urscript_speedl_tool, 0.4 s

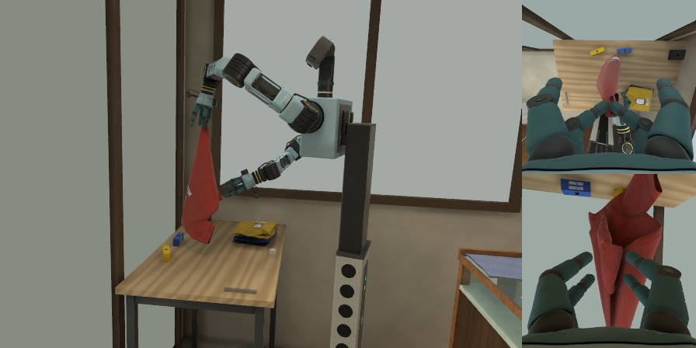R -141 364 1755, -91 41 -9, 10 0 -99, 43, tips 18 -30 131, 19 29 131, -19 29 131, -19 -30 131. L -257 78 1728, -21 98 2, 11 0 99, 112, tips 19 71 129, 19 -70 129, -19 -8 128, -19 8 128. Base. Camera 1450, 1 16 99, 100 -4 0

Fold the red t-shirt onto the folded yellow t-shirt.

speedl(in_tool([-0.007, 0.004, 0.053, 0.00, 0.00, 0.00]), a=5) # right
rq_move(156) # right
set_thumb([0.000, 0.000, 0.000]) # right
set_index([0.000, 0.000, 0.000]) # right
set_middle([0.000, 0.000, 0.000]) # right
set_ring([0.000, 0.000, 0.000]) # right
speedl(in_tool([0.000, 0.000, 0.000, 0.00, 0.00, 0.00]), a=5) # left
rq_move(0) # left
set_thumb([0.000, 0.000, 0.000]) # left
set_index([0.000, 0.000, 0.000]) # left
set_middle([0.000, 0.000, 0.000]) # left
set_ring([0.000, 0.000, 0.000]) # left
set_base([0.000, 0.000, 0.000])
